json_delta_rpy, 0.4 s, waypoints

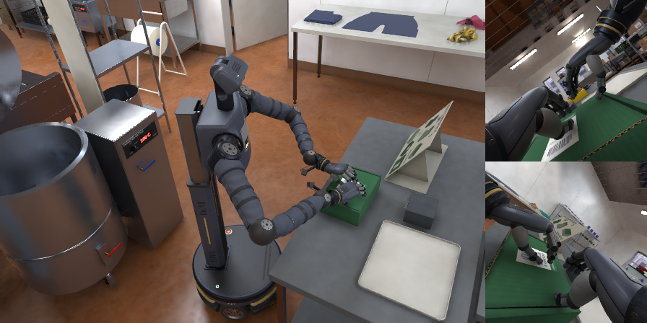R 579 -137 935, 41 33 -85, 65 54 53, 49, tips 15 15 124, 21 79 125, 4 80 125, -12 80 122, -28 82 109. L 573 -66 923, 61 -41 -68, -56 38 -74, 10, tips 15 -37 123, 21 -62 126, 4 -62 125, -13 -62 121, -27 -64 109. Base. Camera 356 -1320 2104, -15 76 -63, 99 13 -8

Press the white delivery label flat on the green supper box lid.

{"right": {"position": {"x": -0.1, "y": 0.2, "z": -8.4}, "rotation": {"roll": 0.1, "pitch": 0.3, "yaw": -0.1}, "grip": 0.69, "thumb": {"thumb_x": 2.9, "thumb_y": -16.1, "thumb_z": -0.1}, "middle": {"middle_x": 0.0, "middle_y": -0.5, "middle_z": 0.0}, "little": {"little_x": 0.1, "little_y": 0.2, "little_z": 0.0}}, "left": {"position": {"x": -36.3, "y": 17.2, "z": -0.4}, "rotation": {"roll": 0.1, "pitch": 0.3, "yaw": 0.0}, "grip": 0.21, "thumb": {"thumb_x": -0.8, "thumb_y": 10.4, "thumb_z": 2.1}, "index": {"index_x": 0.0, "index_y": 0.1, "index_z": 0.0}, "middle": {"middle_x": 0.0, "middle_y": 0.1, "middle_z": 0.0}, "little": {"little_x": -0.1, "little_y": 0.0, "little_z": 0.0}}}
